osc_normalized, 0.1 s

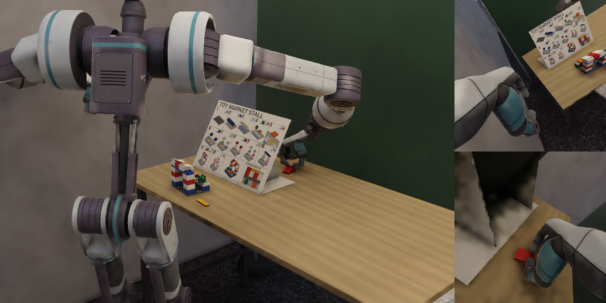R 662 -451 19, -12 5 -99, 55 83 -2, 8, tips 24 37 134, 27 76 136, 9 55 86. L 560 315 241, -11 -6 -99, -68 73 3, 23, tips 24 -28 133, 25 -88 135, 8 -55 93. Base. Camera -1552 -538 826, 94 15 -32, 16 -99 0

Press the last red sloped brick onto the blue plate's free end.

[0.000, 0.000, 0.000, 0.000, 0.000, 0.000, 1.00, 0.000, 0.000, 0.000, 0.000, 0.000, 0.000, 0.000, 0.000, 0.000, 0.000, 0.000, 0.000, 0.000, 0.000, 0.000, 0.61, 0.000, 0.000, 0.000, 0.000, 0.000, 0.000, 0.000, 0.000, 0.000, 0.000, 0.000, 0.000]
